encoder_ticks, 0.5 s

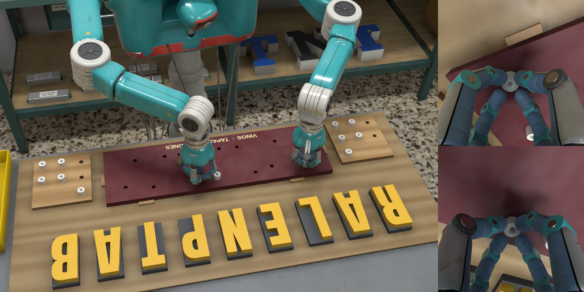R joints 81 25 -77 62 86 -82 -10, 552 -99 47, 0 -1 -100, 46 89 -1, 17, tips 0 -15 121, 15 0 122, 0 15 122, -15 0 122. L joints 77 34 -73 61 -95 84 -31, 578 189 48, -1 1 -100, 30 -95 -1, 17, tips 0 14 122, 14 0 122, 0 -16 122, -15 0 122. Torso joints 470. Base. Camera 1440 -298 1115, -66 19 -73, 28 96 0
2972,2337,1171,2759,3028,1112,1935,17,0,-15,121,15,0,122,0,15,122,-15,0,122,2928,2429,1218,2737,962,3004,1696,17,0,14,122,14,0,122,0,-16,122,-15,0,122,470,0,0,2048

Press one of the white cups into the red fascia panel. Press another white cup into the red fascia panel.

2974,2481,1183,2900,3057,1088,1936,25,0,-19,123,19,0,123,0,19,123,-19,0,123,2927,2544,1237,2879,984,3035,1726,26,0,19,123,19,0,123,0,-20,123,-20,0,123,470,0,0,2048
